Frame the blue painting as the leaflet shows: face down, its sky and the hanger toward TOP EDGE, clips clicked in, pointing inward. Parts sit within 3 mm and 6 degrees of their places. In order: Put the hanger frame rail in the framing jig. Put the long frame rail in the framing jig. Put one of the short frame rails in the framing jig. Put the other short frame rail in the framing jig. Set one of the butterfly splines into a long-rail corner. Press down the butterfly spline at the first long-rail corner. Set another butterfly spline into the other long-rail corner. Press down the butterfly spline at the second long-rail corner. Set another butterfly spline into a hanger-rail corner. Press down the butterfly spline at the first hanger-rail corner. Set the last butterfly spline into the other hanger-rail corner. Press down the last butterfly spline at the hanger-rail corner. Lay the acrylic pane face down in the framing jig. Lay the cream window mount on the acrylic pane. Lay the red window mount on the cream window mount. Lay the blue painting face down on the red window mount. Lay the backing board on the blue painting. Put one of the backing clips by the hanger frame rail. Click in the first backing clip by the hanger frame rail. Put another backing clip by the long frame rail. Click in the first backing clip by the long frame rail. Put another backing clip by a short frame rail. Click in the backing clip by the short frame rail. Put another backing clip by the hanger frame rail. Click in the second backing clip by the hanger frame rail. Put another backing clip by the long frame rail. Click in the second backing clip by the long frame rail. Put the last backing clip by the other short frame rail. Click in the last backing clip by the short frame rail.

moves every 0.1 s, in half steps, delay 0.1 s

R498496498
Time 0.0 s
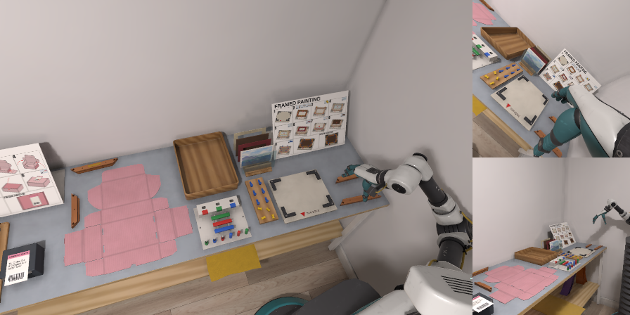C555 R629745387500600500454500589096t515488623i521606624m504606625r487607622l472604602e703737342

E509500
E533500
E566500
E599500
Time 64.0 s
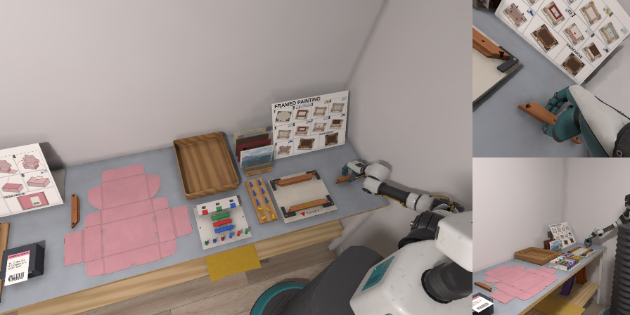C555 R661821445500600499470501595021t515528624i524564625m506564625r490541566l478540559e698735356

R477422492479476494500r500500497
R459436479483454495500t501518495i498488497m499490497r500500497l501501498
R447468468492438501500l501500498
R445488466499434504500r500500497l500500498
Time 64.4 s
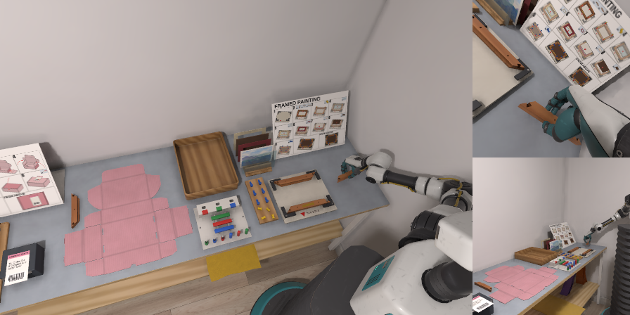C555 R656810442505599490448511584019t515529624i523563625m506563625r490541562l479540556e703720366

R445492466503432505500t502519494i499490496r500500497l500500498
R445494466503434507500
R445496466501434506500m500492497r500501497l500501498
R443496466503432507500
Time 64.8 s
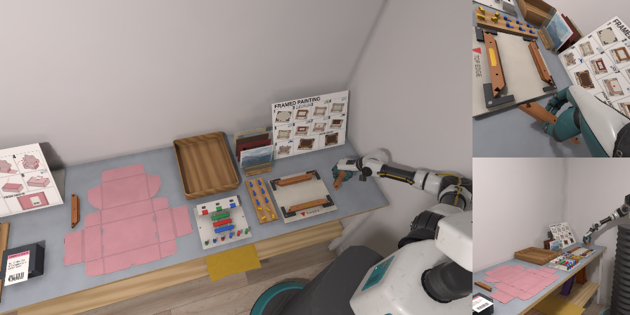C555 R645809435505600494413508549019t515528624i524562625m506562625r490541559l479540553e701718369

R439494465503428507500
R440494463503428507500r499501498l500501498
R440496463503428509500
R450502471501440506500
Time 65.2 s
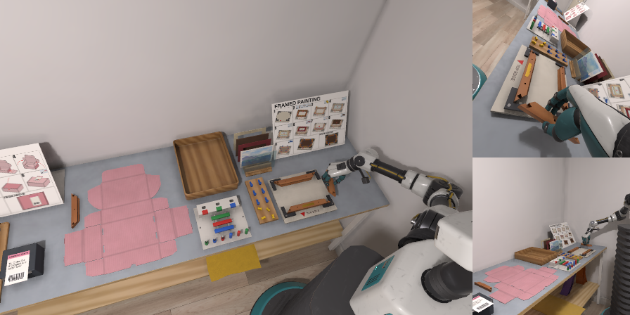C555 R632809427503600498400503498019t515529624i524562625m506563625r490542557l478541551e695727369

R465508480501456504500
R480512486502474502500
R493512493
R498508498
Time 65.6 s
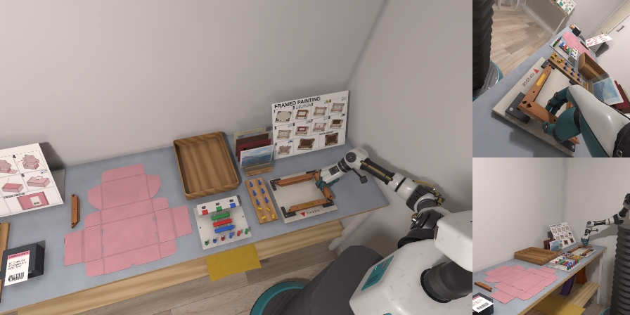C555 R626811424500600500404500471019t515529624i524562625m506563625r490542556l478542551e685736369

hold
hold
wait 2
R498508500504502501500
R498516502506502503500
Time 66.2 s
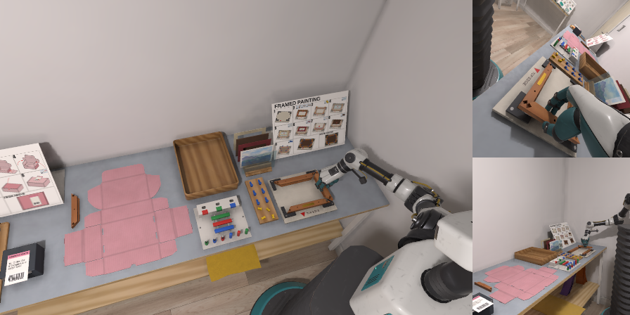C555 R626813424500600500404500470019t515529624i524562625m506563625r490542556l478542551e684738368

R494512499
R490504498504500501500
R490500498504500501500
R494500497504500501500
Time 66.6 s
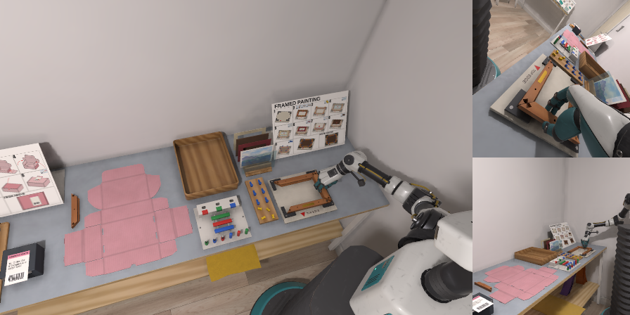C555 R625816424498600502404499471019t515529624i524562625m506563625r490542556l478542551e683740367

R496502497504500501500
R498504498
R501504494502500500500
R501502492
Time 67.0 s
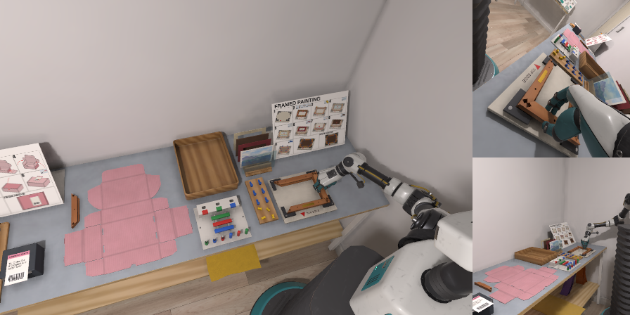C555 R624817424498600505404499471019t515529624i524562625m506562625r490542556l478542551e683740366

R501502494496500499500
R498500498494500499500
R498500500
R500500502498500500500
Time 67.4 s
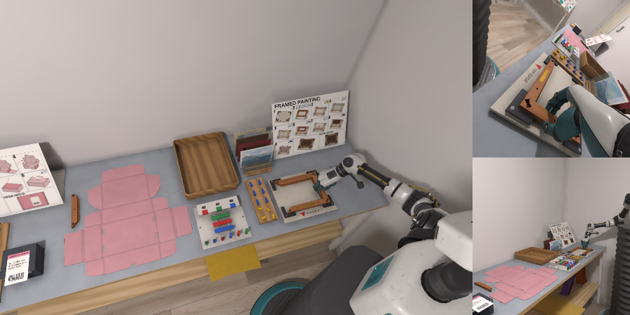C555 R624818423498600504404499471019t515529624i524562625m506563625r490542556l478542551e683741366

hold
R502500502
hold
Ri498491497m499491495r500501500
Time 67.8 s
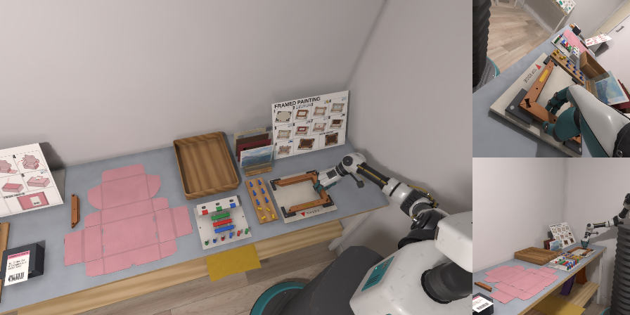C555 R624818424497600502404498471019t515529624i524562625m506563625r490542556l478542551e682741367

hold
hold
R498496500500500500500
hold
hold
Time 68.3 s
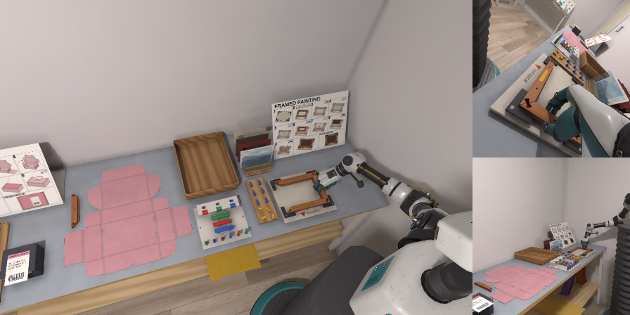C555 R624818424497600502404498471019t515529624i523562625m506563625r490543556l478542551e681741367

R498498498
Rt501511497i499494499m500495498
Rt500502500i500499500m500499500
Rt500498500i500502500m500502500
Rt500497500i500504500m500504500
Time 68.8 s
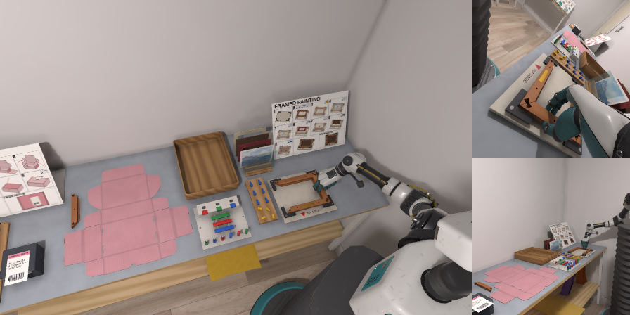C555 R624818424497600502404498471021t515527624i523562625m506563625r490543556l478542551e682741367

Rt500493500i500509500m500509500r500499501l500499501
Rt500491500i500510500m500510500r500497503
Rt500494500r500498506l500499504
Rl501499503
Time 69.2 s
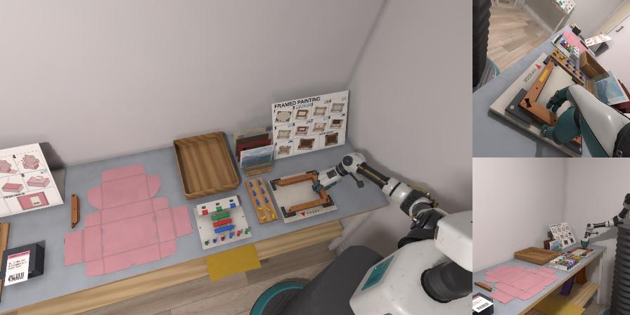C555 R624818424497600502404498471037t514520624i523572625m506573625r490541558l478541552e682741367

Rl501499506
Rr500500502
Rr500500502l500499504
R500496500500500498500r500500502l500500502
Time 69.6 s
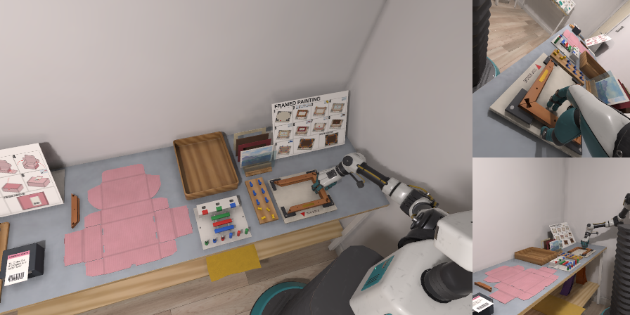C555 R624818424497600502404498471041t514519624i523574625m506575625r490540562l479540557e682741367

R502490500r500500502
R500480500r500500502l501500501
R505460505500502498500r500500502
R522428516501502496500
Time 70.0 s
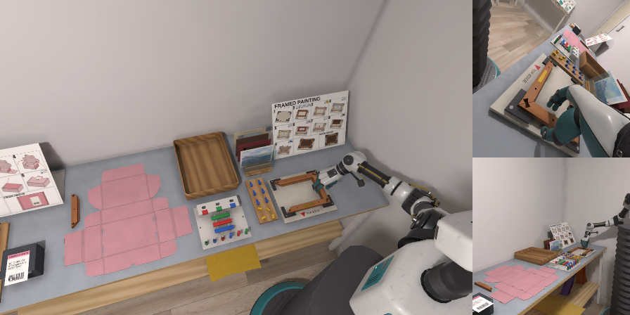C555 R625817424498600502404499471041t514519624i523574625m506575625r490540565l478539559e683740367

R541408534501502494500
R560416551499504492500
R567432559498506489500
R553452546497506491500
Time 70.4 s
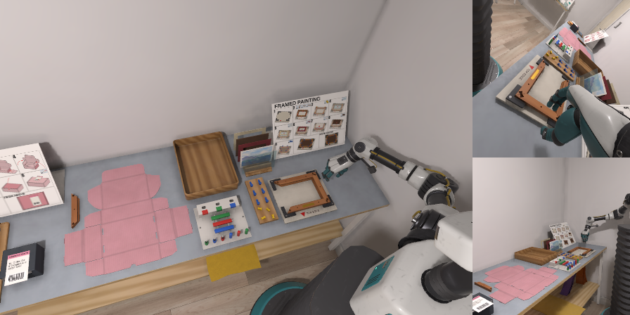C555 R635799433504600502404504474041t514519624i523574625m506575625r490540566l479539560e691725374

R532470528
R512486510
hold
hold
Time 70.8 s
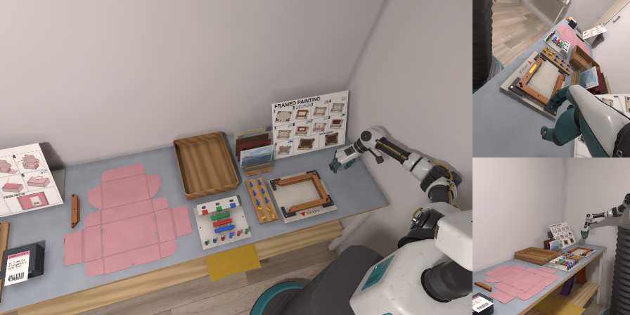C555 R642794439506600501403507476041t514519624i523574625m506575625r490540566l479539560e692718378

hold
hold
hold
R496498497
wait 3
